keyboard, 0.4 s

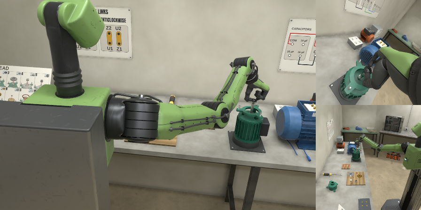R 445 552 1121, -1 99 10, 97 -2 26, 13, tips 17 28 107, 18 65 108, 6 45 63, -10 43 56. Base. Camera 767, 1 46 89, 100 -2 0

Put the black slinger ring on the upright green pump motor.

> f7 x13
